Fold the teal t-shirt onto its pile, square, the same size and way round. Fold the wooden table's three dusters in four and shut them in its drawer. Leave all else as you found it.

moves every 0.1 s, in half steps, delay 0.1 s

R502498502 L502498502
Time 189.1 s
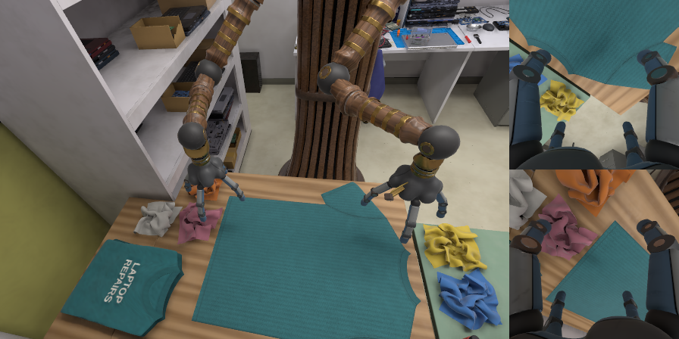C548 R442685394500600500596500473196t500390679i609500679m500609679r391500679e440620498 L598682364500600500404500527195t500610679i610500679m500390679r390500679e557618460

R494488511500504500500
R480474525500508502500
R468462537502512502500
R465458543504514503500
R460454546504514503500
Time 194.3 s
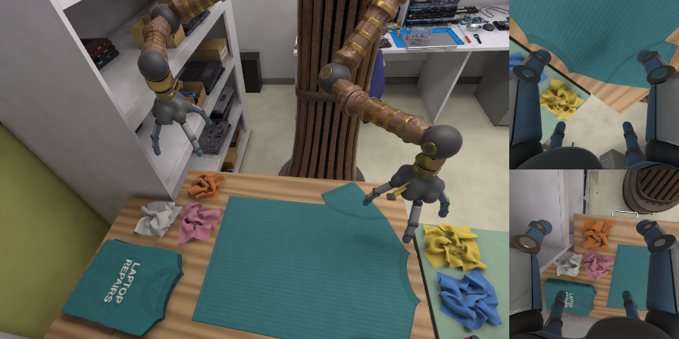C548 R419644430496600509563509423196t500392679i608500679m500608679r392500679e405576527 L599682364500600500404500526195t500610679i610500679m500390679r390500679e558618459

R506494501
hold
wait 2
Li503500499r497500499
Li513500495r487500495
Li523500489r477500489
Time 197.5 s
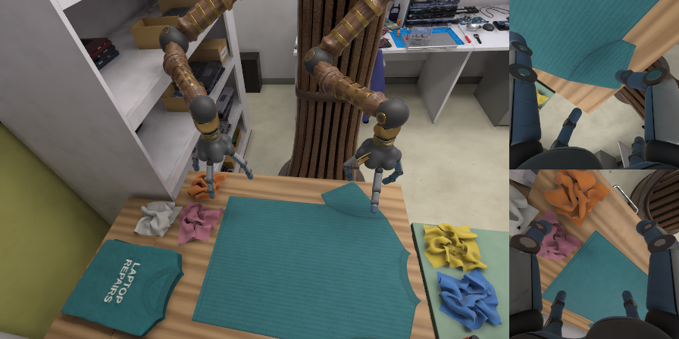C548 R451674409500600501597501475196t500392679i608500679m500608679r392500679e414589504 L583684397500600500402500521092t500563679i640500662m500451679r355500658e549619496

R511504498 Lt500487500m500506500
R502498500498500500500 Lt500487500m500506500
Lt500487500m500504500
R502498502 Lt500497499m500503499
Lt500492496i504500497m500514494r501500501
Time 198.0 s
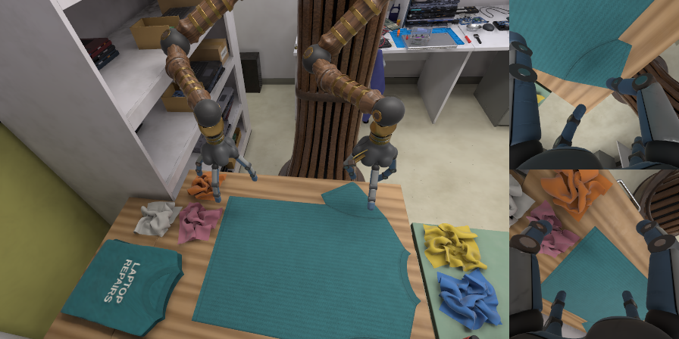C548 R454676407500600499598500480196t500392679i608500679m500608679r392500679e415590503 L582684400500600500402500520059t500542679i640500662m500463679r355500658e549618499

Lt500496500i506500495m500501500r499500499
R502498502 L504498503t500497501r499500499
Lt500499502
Lt500496498i500500499m500506497r500500499
Lt500498500m500499500r498500498
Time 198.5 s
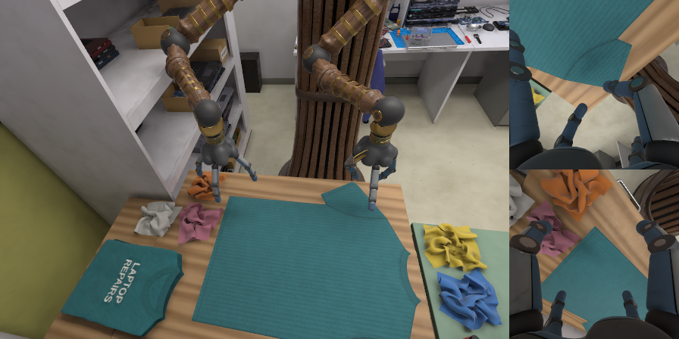C548 R454676407500600499598500480196t500392679i608500679m500608679r392500679e415590503 L582684400500600500402500520051t500536679i646500658m500466679r355500659e549618499

Li501500499r497500497
Li503500497r497500497 B499501500
Li503500497r496500496 B491506500
Li505500496 B479515500
Lr497500497 B468524501
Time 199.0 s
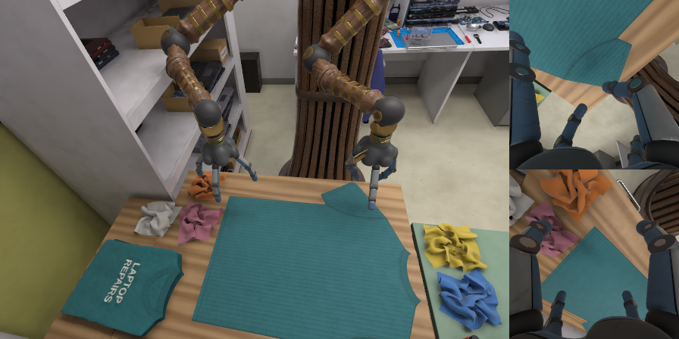C548 R454677408500600500598500480196t500392679i608500679m500608679r392500679e416590504 L582684401500600500402500520049t500535679i642500661m500466679r358500661e550618500

Li505500496 B462528501
Li503500497 B464527501
Lr497500497 B472521500
B485511500
Lr497500497
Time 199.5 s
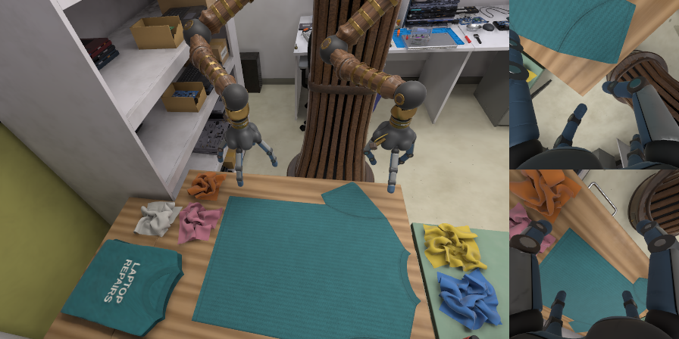C548 R475675423499600499598500480196t500392679i608500679m500608679r392500679e434590518 L603683416499600499402500520049t500535679i646500658m500466679r359500662e568618514

Lr497500497
Lr497500497
Lr493500494
hold
Lr492500493
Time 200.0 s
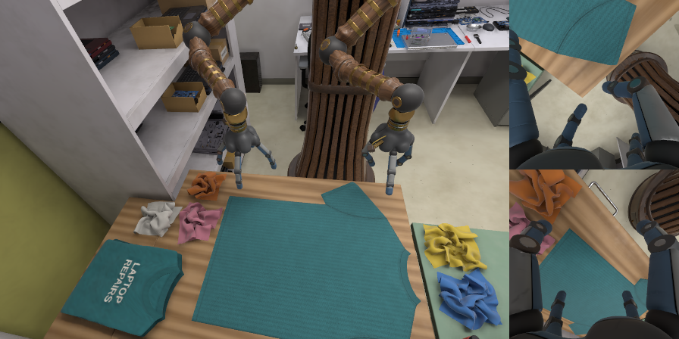C548 R472677421500600500598499480196t500392679i608500679m500608679r392500679e434590518 L600684415500600500402500520049t500535679i646500657m500466679r361500663e568618514

Lr497500497
hold
hold
hold
Re508516503
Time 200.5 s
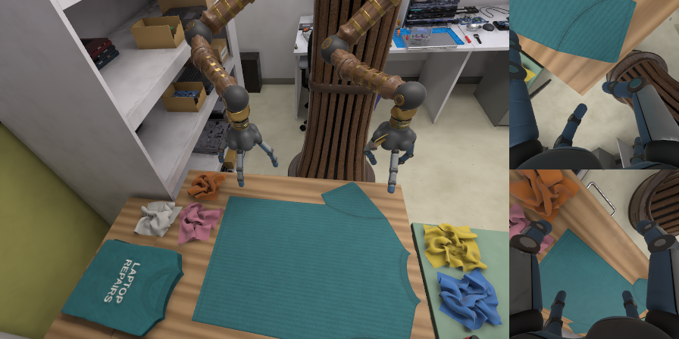C548 R474677422500600499598500480196t500392679i608500679m500608679r392500679e435590518 L602684416500600500402500520049t500535679i646500657m500466679r354500658e568618514

Re520542511
Re532558515
Re536560514
Re539558510
Re539556508
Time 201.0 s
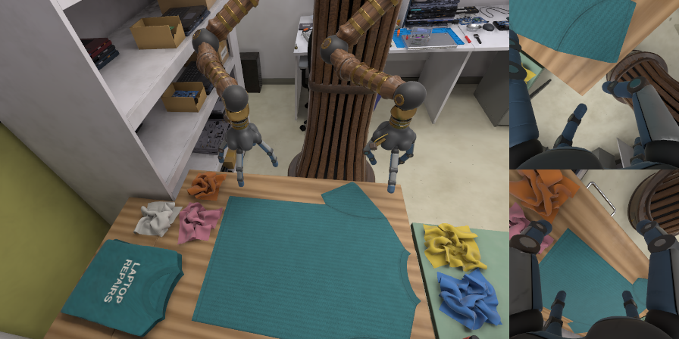C548 R474676423500600499598500480196t500392679i608500679m500608679r392500679e441601522 L602684416500600500402500520049t500535679i646500657m500466679r354500657e568618514

Re541554507
Re544552505
Re544548503
Re546546501
Re547544499
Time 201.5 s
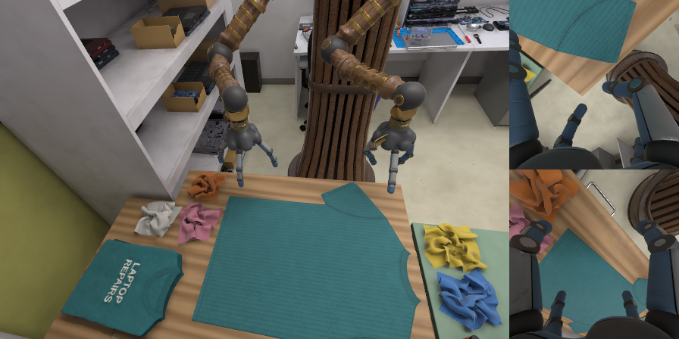C548 R473676422501600499598499480196t500392679i608500679m500608679r392500679e452616525 L602684416500600500402500520049t500535679i646500657m500466679r354500657e568618514

Re547540497
Re547538495
Re548536493
Re548534493
Re548530492
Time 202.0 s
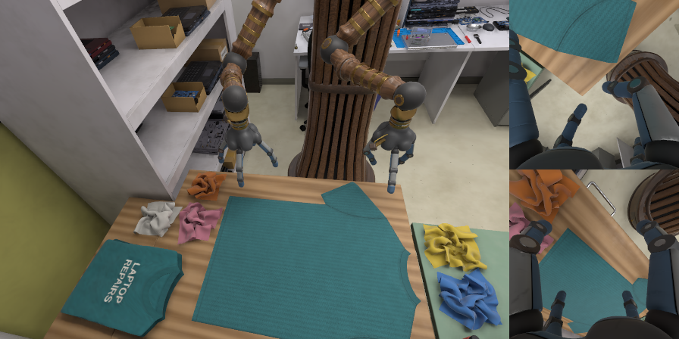C548 R473676422501600499598499480196t500392679i608500679m500608679r392500679e466628525 L602684416500600500402500520049t500535679i646500657m500466679r354500657e568618514

Re546528491
R504498501e544524489
Re536518490
hold
hold
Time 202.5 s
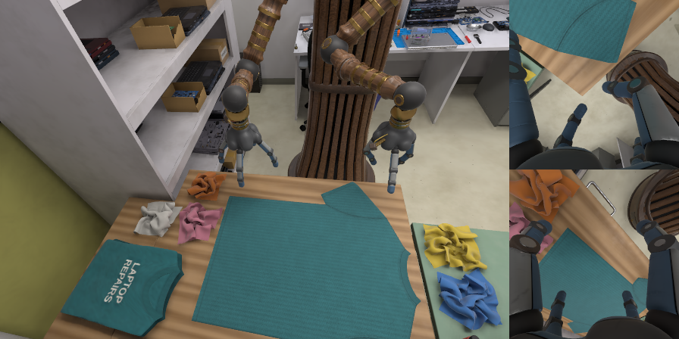C548 R474676422500600499598499480196t500392679i608500679m500608679r392500679e478635523 L602684416500600500402500520049t500535679i646500657m500466679r354500657e568618514

hold
R502498502 Le512512500
Le532530505
Le547542508
Le552544506
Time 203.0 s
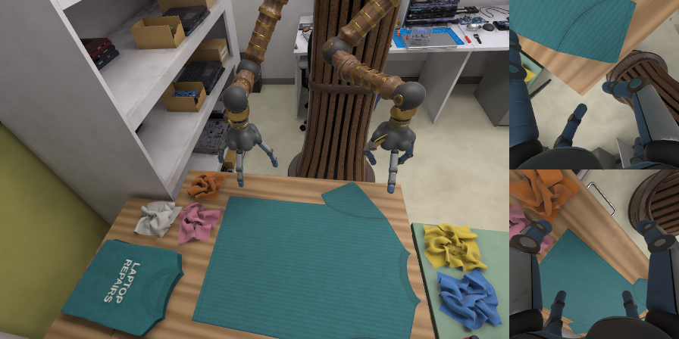C548 R474677423500600499598500480196t500392679i608500679m500608679r392500679e479636523 L602684416500600500402500520049t500535679i646500657m500466679r354500657e572621515

Le554542505
Le554540503
Le555538499
Le555536497
Le558534495
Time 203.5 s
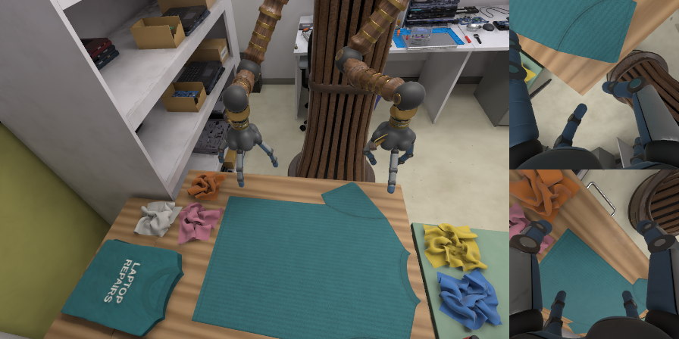C548 R474676422500600499598500480196t500392679i608500679m500608679r392500679e479636523 L602684416501600500402501520049t500535679i646500657m500466679r354500657e587633517

Le558532493
Le556528493
Le556526491
Le556524489
Le557524487
